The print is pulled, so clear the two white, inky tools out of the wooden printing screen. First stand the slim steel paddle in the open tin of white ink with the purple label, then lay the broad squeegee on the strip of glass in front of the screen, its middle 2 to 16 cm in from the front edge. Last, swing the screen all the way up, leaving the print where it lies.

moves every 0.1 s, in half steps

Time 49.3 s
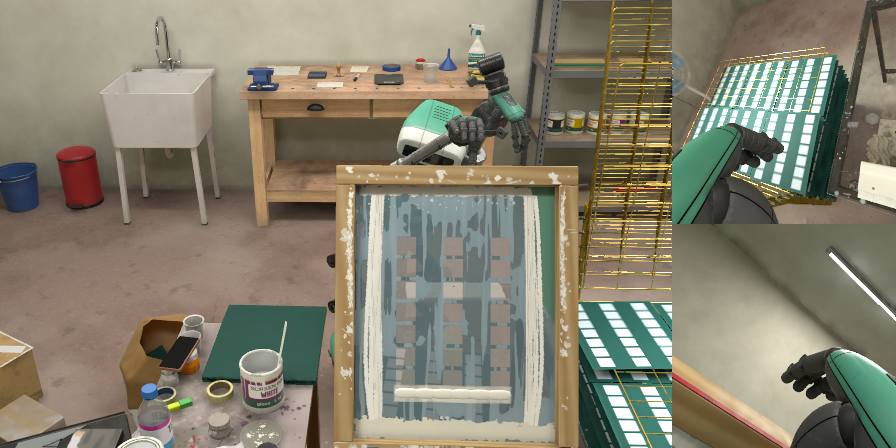C526 R572646623491540409498408460093t515493624i521601625m504601626r487599622l472600605e520701714 L615678738490599512435484574096t515512623i521394624m504394625r487393622l472396602e622684809

R506498578r500509499
R505498562t500497499
R503498542l500502499
R501498522
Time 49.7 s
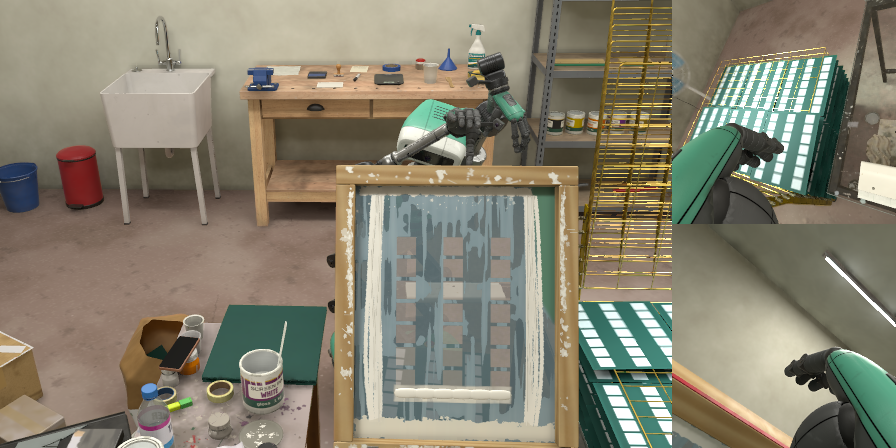C526 R573645636491540409498408460096t515487623i521607624m504607625r487607621l472605602e514700716 L615678738490599512435484574096t515512623i521394624m504394625r487393622l472396602e622684809

hold
hold
hold
hold
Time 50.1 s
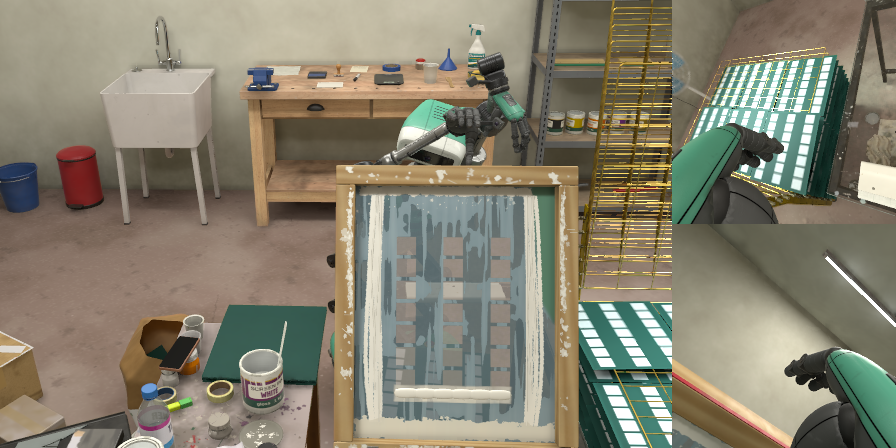C526 R573645637491540409498408460096t515486622i521607624m504607625r487608621l472606601e514700716 L615678738490599512435484574096t515512623i521394624m504394625r487393622l472396602e622684809

hold
hold
hold
hold
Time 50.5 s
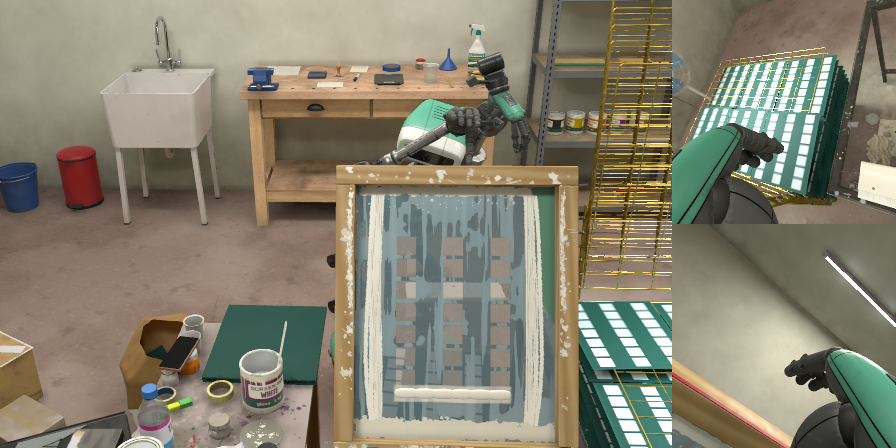C526 R573645637491540409498408460096t515486622i521607624m504607625r487608621l472606601e514700716 L615678738490599512435484574096t515512623i521394624m504394625r487393622l472396602e622684809

hold
hold
hold
hold
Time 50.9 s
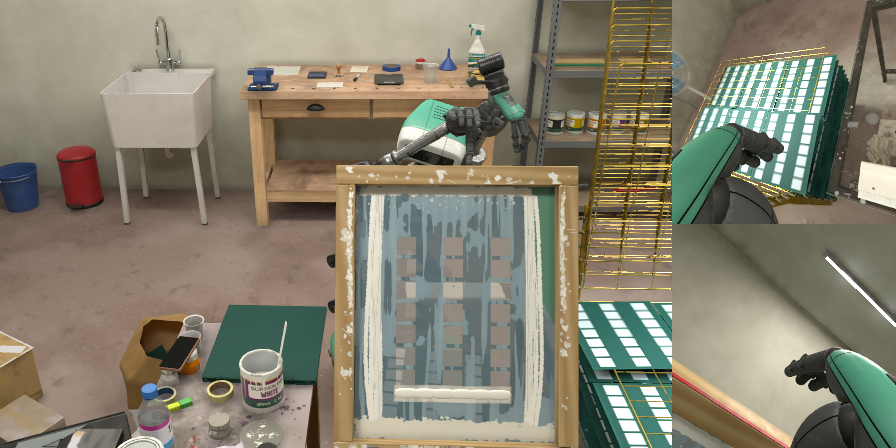C526 R573645637491540409498408460096t515486622i521607624m504607625r487608621l472606601e514700716 L615678738490599512435484574096t515512623i521394624m504394625r487393622l472396602e622684809

hold
hold
hold
hold
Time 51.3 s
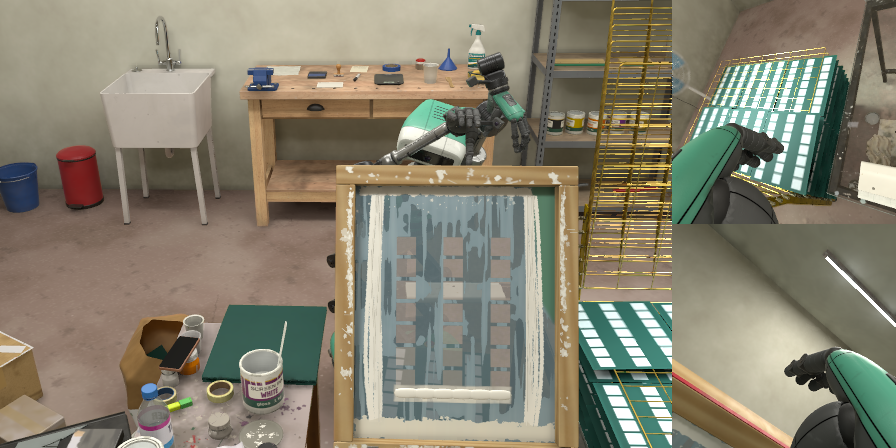C526 R573645637491540409498408460096t515486622i521607624m504607625r487608621l472606601e514700716 L615678738490599512434484574096t515512623i521394624m504394625r487393622l472396602e622684809

done
